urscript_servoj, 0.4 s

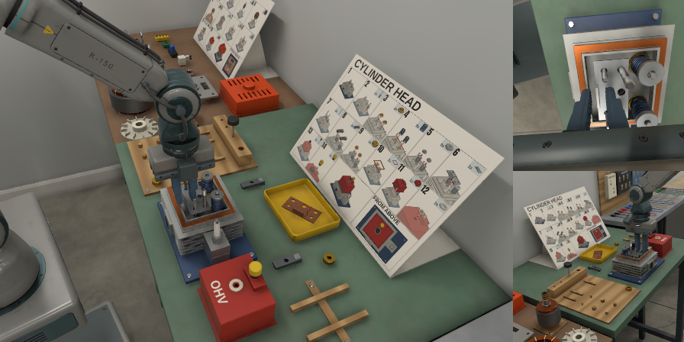R joints -6 6 -22 125 3 50 -97, 415 -94 903, 0 0 -100, 98 -19 0, 17. Torso joints 399. Base. Camera 188 -606 1454, 46 59 -66, 81 -58 5
servoj([-0.1063, 0.1078, -0.3847, 2.1738, 0.0491, 0.8682, -1.6929])
rq_move(216)
set_torso([0.399])
set_base([0.000, 0.000, 0.0000])

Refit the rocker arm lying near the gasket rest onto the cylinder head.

servoj([-0.1113, 0.0479, -0.3827, 2.1022, 0.0170, 0.9963, -1.6476])
set_base([0.000, 0.000, 0.0001])
